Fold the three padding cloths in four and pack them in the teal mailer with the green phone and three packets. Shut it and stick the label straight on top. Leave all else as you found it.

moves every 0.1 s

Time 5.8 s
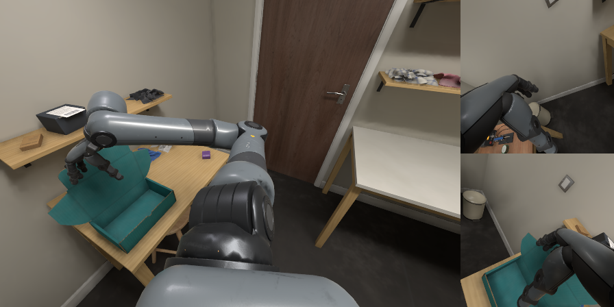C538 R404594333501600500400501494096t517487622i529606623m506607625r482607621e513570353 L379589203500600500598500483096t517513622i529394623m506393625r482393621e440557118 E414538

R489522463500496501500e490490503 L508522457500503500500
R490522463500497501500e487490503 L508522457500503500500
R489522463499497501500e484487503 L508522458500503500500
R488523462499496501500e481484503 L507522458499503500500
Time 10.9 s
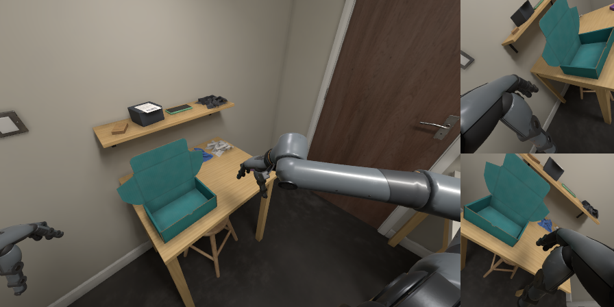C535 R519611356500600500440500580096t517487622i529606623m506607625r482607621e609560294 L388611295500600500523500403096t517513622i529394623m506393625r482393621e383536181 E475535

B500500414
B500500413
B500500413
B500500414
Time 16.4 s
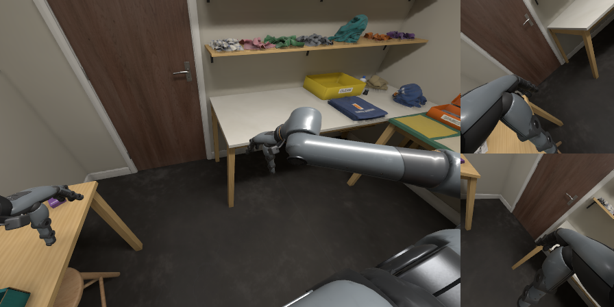C544 R536608354500600500451500587096t517487622i529606623m506607625r482607621e619556277 L398608310500600500510500400096t517513622i529394623m506393625r482393621e378533202 E483543

E600527
E568518
hold
hold
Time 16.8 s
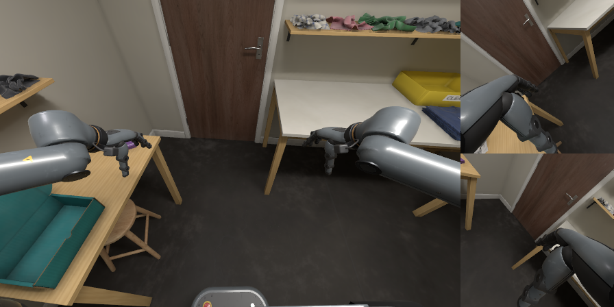C548 R570606340500600500477500597096t517487622i529606623m506607625r482607621e628555242 L425606337500600500481500402096t517513622i529394623m506393625r482393621e376531238 E499548

hold
hold
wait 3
L499500499 B500500497
B500500491
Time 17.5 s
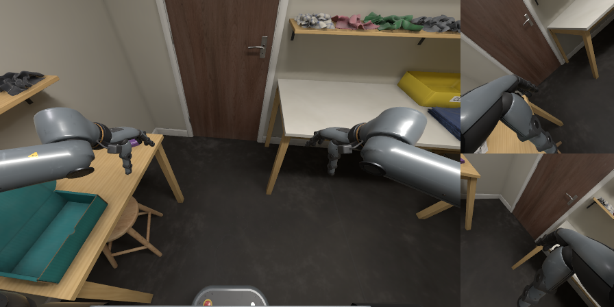C548 R572606339500600500479500598096t517487622i529606623m506607625r482607621e629555240 L427606338500600500479500402096t517513622i529394623m506393625r482393621e376530240 E500548

B500500480
L501499500 B500500469
L502499501 B500500459
R502500500 B500500450
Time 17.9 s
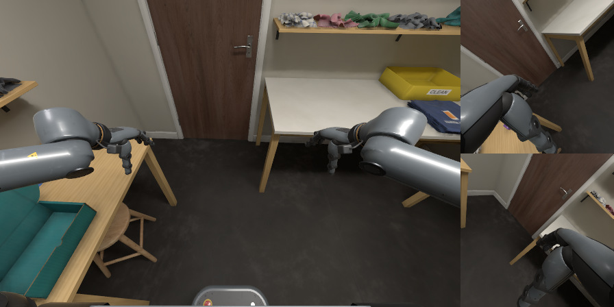C548 R572606339500600500479500598096t517487622i529606623m506607625r482607621e629555240 L427606338500600500479500402096t517513622i529394623m506393625r482393621e376531240 E500548

B500500443
R501500499 L501500500 B500500436
B500500431
B500500425
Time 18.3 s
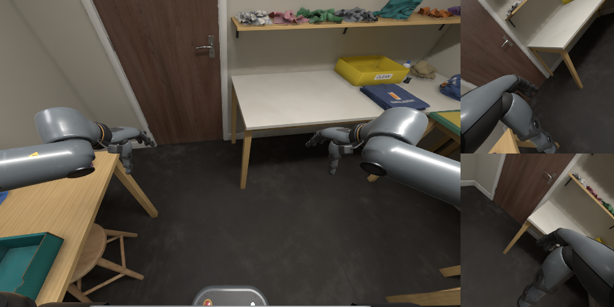C548 R572606339500600500479500598096t517487622i529606623m506607625r482607621e629554239 L428606338500600500479500402096t517513622i529394623m506393625r482393621e376531241 E500548

B500500422
B500500420
B500500420
B500500421
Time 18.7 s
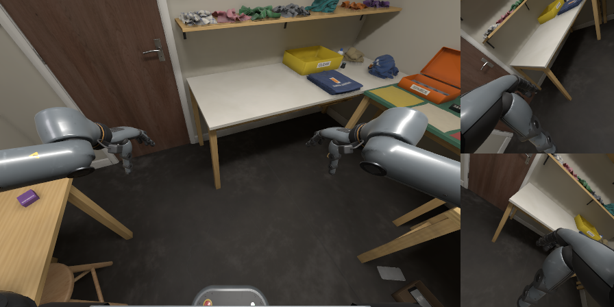C548 R572606339500600500479500598096t517487622i529606623m506607625r482607621e628554239 L427606338500600500479500402096t517513622i529394623m506393625r482393621e376531241 E500548

B500500423
B500500427
B500500433
B500500440
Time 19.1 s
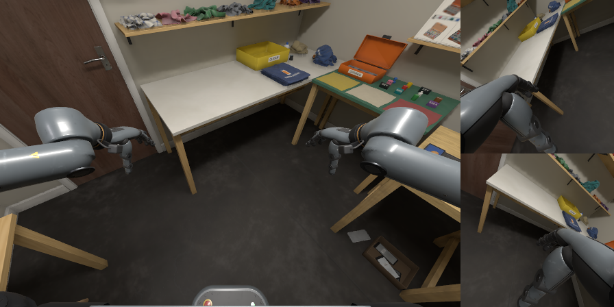C548 R572606339500600500479500598096t517487622i529606623m506607625r482607621e628555239 L427606338500600500479500402096t517513622i529394623m506393625r482393621e376531241 E500548

B500500448
B500500457
L499500499 B500500466
R499499500 B500500476
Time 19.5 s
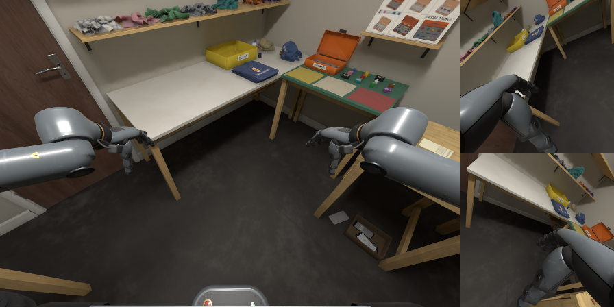C548 R572606339500600500479500598096t517487622i529606623m506607625r482607621e628555239 L427606338500600500479500402096t517513622i529394623m506393625r482393621e376531241 E500548

B500500486
R498500501 L498500499 B501500496
B506500501
B514500502
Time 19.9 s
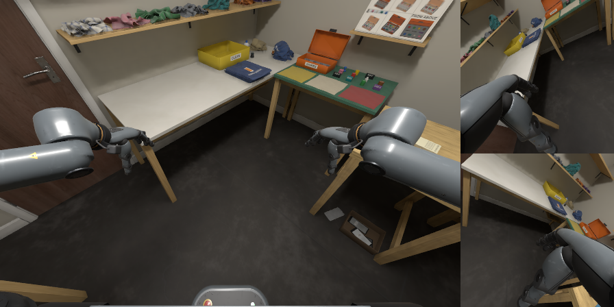C548 R572606339500600500479500598096t517487622i529606623m506607625r482607621e628555241 L427606338500600501479501402096t517513622i529394623m506393625r482393621e376530241 E500548

B522500501
B530500500
B537500500
B544500500
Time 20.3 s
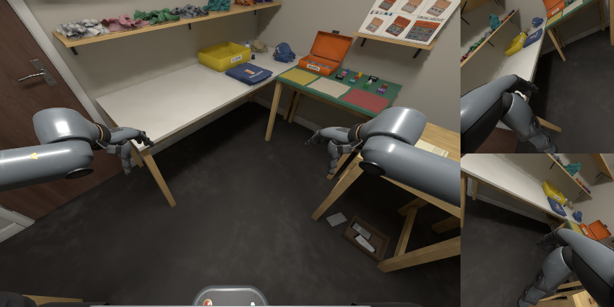C548 R572606339500600500479500598096t517487622i529606623m506607625r482607621e628555240 L427606338500600500479500402096t517513622i529394623m506393625r482393621e376530240 E500548

B550500501
B555500501
B560500501
B564500500
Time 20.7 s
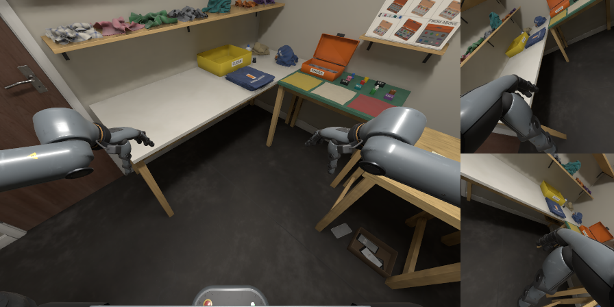C548 R572606339500600500479500598096t517487622i529606623m506607625r482607621e629555240 L427606338500600500479500402096t517513622i529394623m506393625r482393621e376530241 E500548

B567500500
B569500501
B571500501
B571500501
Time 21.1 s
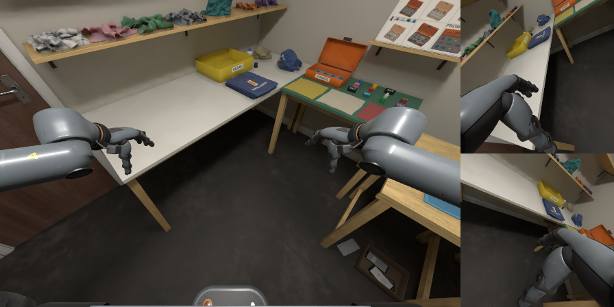C548 R572606339500600500479500598096t517487622i529606623m506607625r482607621e628555240 L427606338500600500479500402096t517513622i529394623m506393625r482393621e376530240 E500548

R500500500 L500500501 B570500501
B568500501
B565500500
B561500500
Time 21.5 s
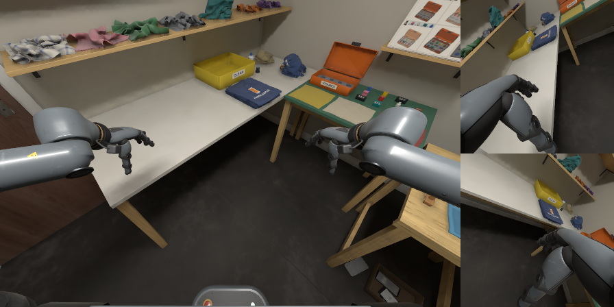C548 R572606339500600500479500598096t517487622i529606623m506607625r482607621e628555239 L427606338500600500479500402096t517513622i529394623m506393625r482393621e376530240 E500548

B557500500
B552500501
B546500501
B540500501
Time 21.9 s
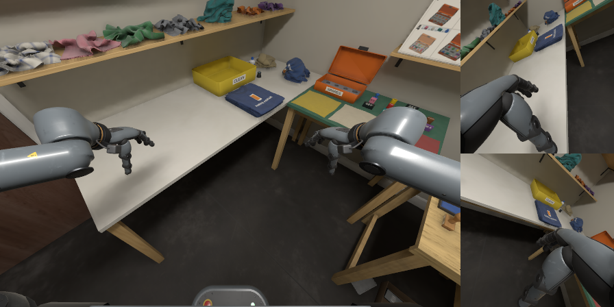C548 R572606339500600500479500598096t517487622i529606623m506607625r482607621e628554239 L427606338500600500479500402096t517513622i529394623m506393625r482393621e376530240 E500548

B533500500
B525500500
B517500500
B509500500
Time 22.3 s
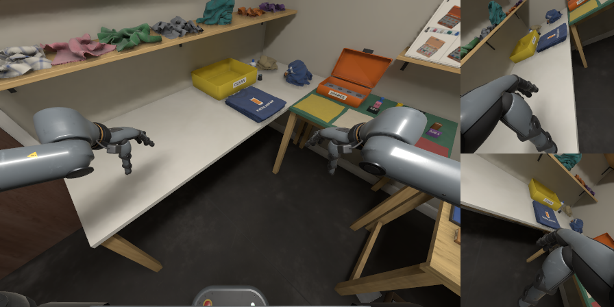C548 R572606339500600499479501598096t517487622i529606623m506607625r482607621e628554239 L427606338500600500479500402096t517513622i529394623m506393625r482393621e376530239 E500548

B504500497
B507500489
B516500478
R501501502 L501501503 B526499465
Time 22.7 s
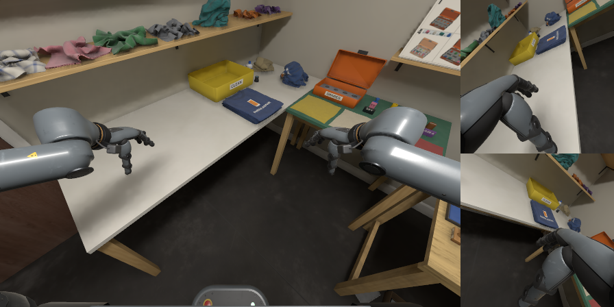C548 R572605339500600500479500598096t517487622i529606623m506607625r482607621e629555242 L427605338500600501479501402096t517513622i529394623m506393625r482393621e376531242 E500548

R502503505 L502503506 B534499454
B541498446
B547497439
R502500499 L502499500 B552497432
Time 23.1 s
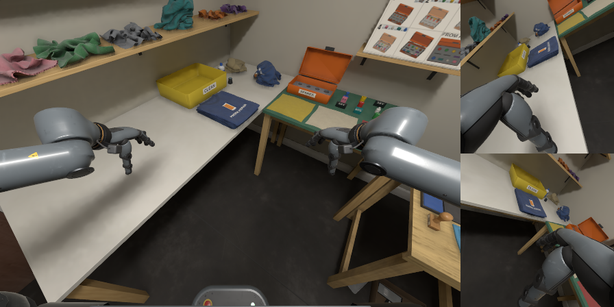C548 R572606339500600500479500598096t517487622i529606623m506607625r482607621e629554240 L427606338500600500479500402096t517513622i529394623m506393625r482393621e376531240 E500548

B556496428
B559496425
B560496423
B560496424
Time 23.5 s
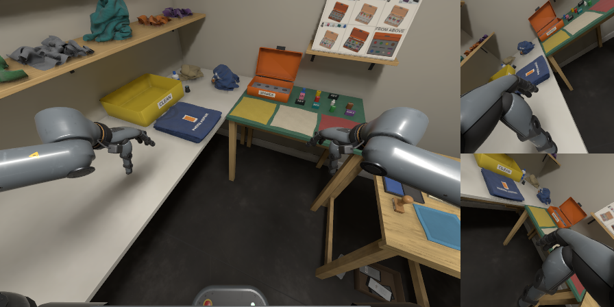C548 R573606339500600500479500598096t517487622i529606623m506607625r482607621e630554239 L428606338500600500479500402096t517513622i529394623m506393625r482393621e377531248 E500548

B559496425
B556496428
B551496434
B546497441
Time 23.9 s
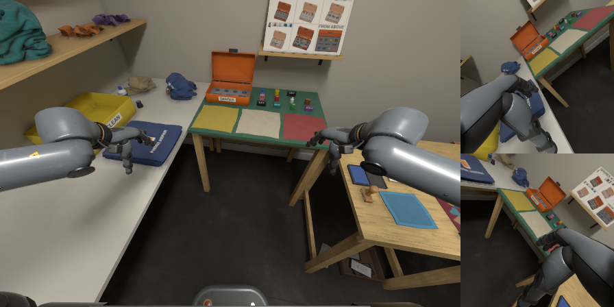C548 R573606338500600500479500598096t517487622i529606623m506607625r482607621e629554239 L428606338500600500479500402096t517513622i529394623m506393625r482393621e376531240 E500548

R500499498 B540498451
R499499498 B533498460
L499499497 B525499469
B516499480
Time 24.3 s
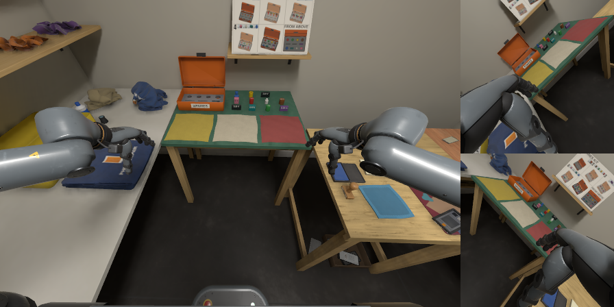C548 R572606338500600500479500598096t517487622i529606623m506607625r482607621e628554239 L427606338500600500479500402096t517513622i529394623m506393625r482393621e376531240 E500548

L499499497 B507499492
R498498498 L498499496
hold
hold
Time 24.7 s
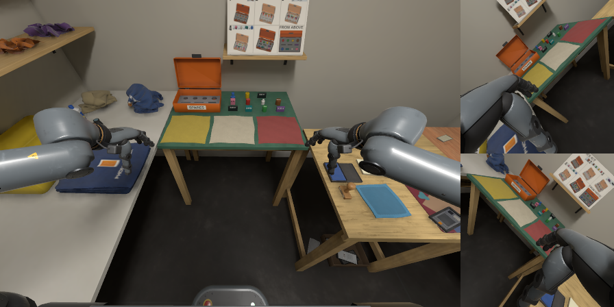C548 R572606339500600500479500598096t517487622i529606623m506607625r482607621e629555240 L427606338500600500479500402096t517513622i529394623m506393625r482393621e376530241 E500548

hold
R501501501
hold
hold
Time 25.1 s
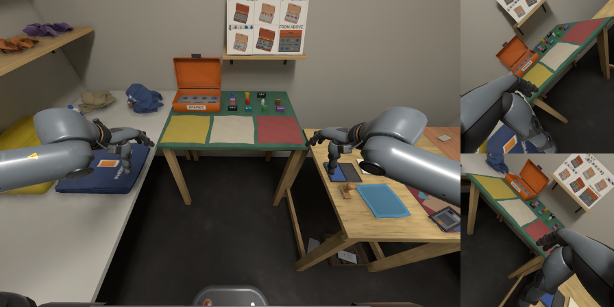C548 R572606339500600500479500598096t517487622i529606623m506607625r482607621e628555240 L427606338500600500479500402096t517513622i529394623m506393625r482393621e376530240 E500548

hold
hold
B500500500
B505500500
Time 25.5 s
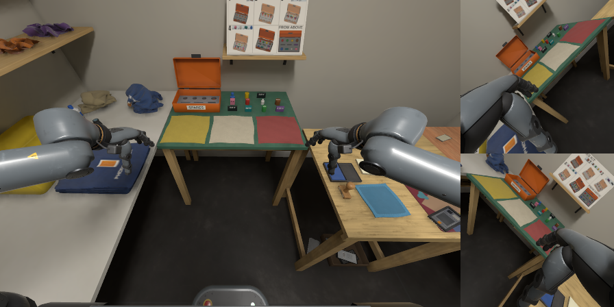C548 R572606339500600500479500598096t517487622i529606623m506607625r482607621e629555240 L427606338500600500479500402096t517513622i529394623m506393625r482393621e376530240 E500548

B514500500
B526500501
B537500503
B547501504
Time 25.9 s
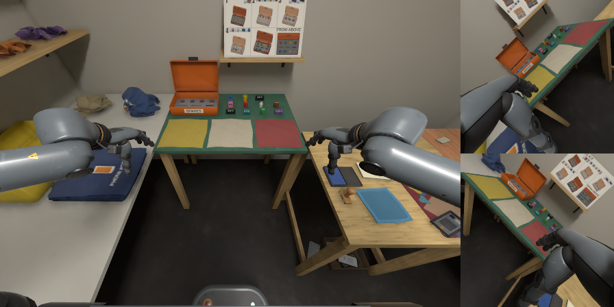C548 R572606339500600500479500598096t517487622i529606623m506607625r482607621e628555241 L427606338500600501479501402096t517513622i529394623m506393625r482393621e376530242 E500548

B555501504
B560501502
B564501500
B565501499
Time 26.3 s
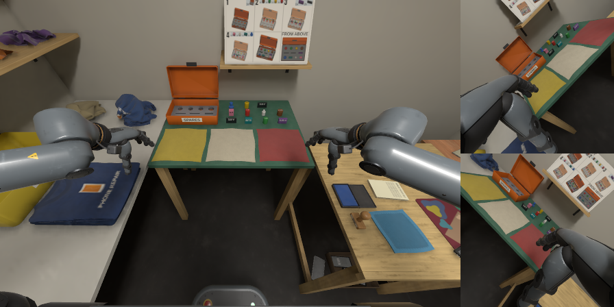C548 R572606339500600500479500598096t517487622i529606623m506607625r482607621e629555244 L427606338500600500479500402096t517513622i529394623m506393625r482393621e376530244 E500548

B564501498
B561501498
B556500497
B548500497
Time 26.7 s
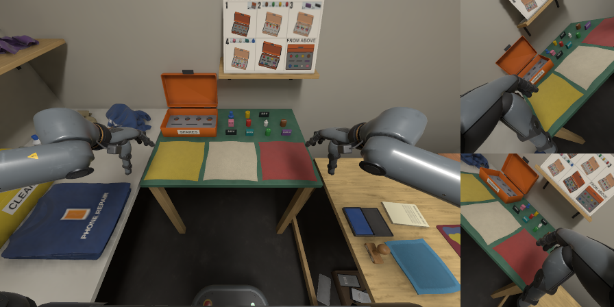C548 R572606339500600500479500598096t517487622i529606623m506607625r482607621e629554239 L427606337500600500479500402096t517513622i529394623m506393625r482393621e376530239 E500548

B539500498
B528501500
B517501499
hold
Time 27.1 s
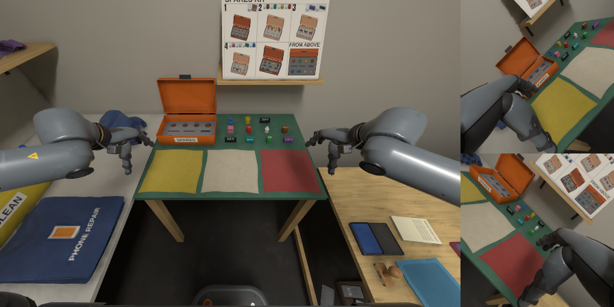C548 R572606338500600499479501598096t517487622i529606623m506607625r482607621e628554239 L427606337500600500479500402096t517513622i529394623m506393625r482393621e376530239 E500548

hold
hold
hold
hold
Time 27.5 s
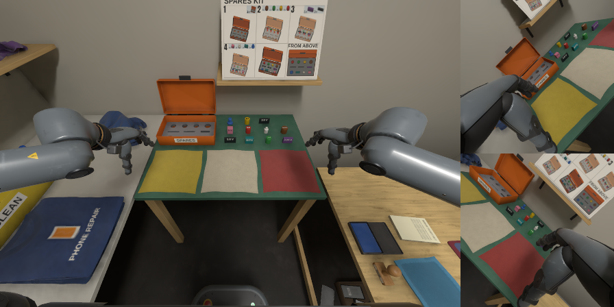C548 R572606339500600500479500598096t517487622i529606623m506607625r482607621e628555241 L427606338500600501479501402096t517513622i529394623m506393625r482393621e376530241 E500548

hold
hold
hold
R489510506t500501500i500499500m500499500r500499500 L511508505t500499500i500501500m500501500r500501500 B500500500
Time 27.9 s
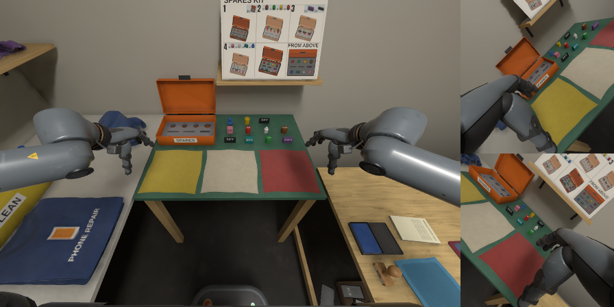C548 R572606339500600500479500598096t517487622i529606623m506607625r482607621e629555240 L427606338500600500479500402096t517513622i529394623m506393625r482393621e376530240 E500548

R478521513500501500500t500506502i499494501m500493500r501493500 L522518512t500494502i499506501m500507500r501507500
R473525519t500511502i499489501m500488500r501488500 L526524517500499500500t500489502i499511501m500512500r501512500
R472525518t500515501i499486501m500488500r501489500 L525523517t500485501i499514501m500512500r501512500
R473524516t500513500i499488500m500488500r501489500 L526521514500499500500t500487500i499512500m500512500r501512500
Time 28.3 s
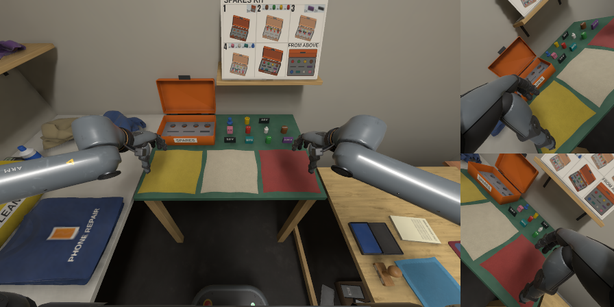C548 R562616345500600499480501598081t517498624i528595625m506596625r483596621e625569251 L437615343500600500480500402081t517502624i528405625m506404625r483404621e374548251 E500548

R473523514501501500500t500509499i499488500m500488500r501488500 L526520512t500491499i499512500m500512500r501512500
R473524514t500510500i499490500m500488500r501488500 L526520512t500490500i499510500m500512500r501511500
R473525515t500509500i500496500m500498500r501493500 L526522514t500491500i500504500m500502500
R473525516500501501500t500503500i500499500m500499500r500499500 L526523515500499500500t500497500i500501500m500501500r500501500
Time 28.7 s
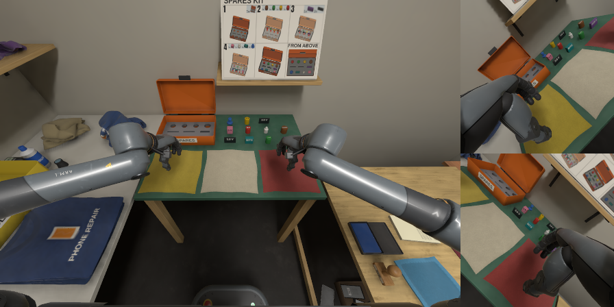C548 R550627352500600500481500598056t517511624i527582625m506584625r484583621e617583262 L449624350500600500481500402056t517489624i527418625m506417625r484417621e378565263 E500548

R473524516t500502500i500498500m500498500r500499500 L526521514t500498500i500502500m500502500r500501500
R474523515t500510499i499492499m500494499 L526520513t500490499i499508499m500506499r500501500
R474523515501501500500t499500500i500499500m500499500r500498500 L526521513t499500500i500501500m500501500
R473524515t500499500m500499500 L526521514t500501500m500501500e521519520
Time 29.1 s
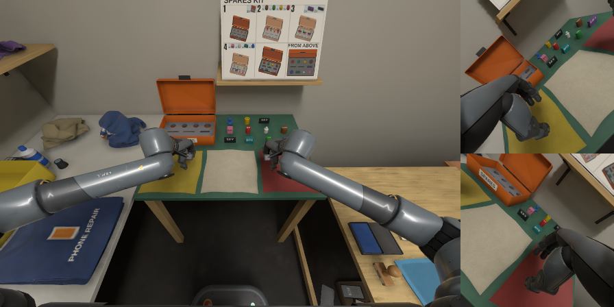C548 R538637359500600500482500598046t517517623i526578624m506581624r484582621e607592271 L460633356499600500481500402046t517483623i526422624m506419624r484418621e387577273 E500548

R475524515 L525521514500499500500
R482522512t500498500i500501500 L525521514t500502500i500499500
R489520508 L524521513
R493519506 L518519510
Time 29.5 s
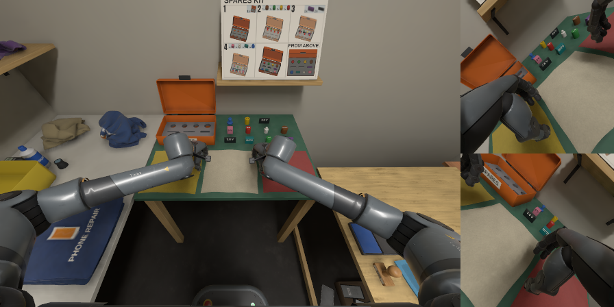C548 R530647364500600500482500598052t517513623i527581625m506581624r484581621e598598275 L471643362499600500482499402052t517487624i527419625m506419624r484418621e397585280 E500548

R494518506 L510519507
R493518507 L506520507
R493519507 L506520507
R493520507 L506519507
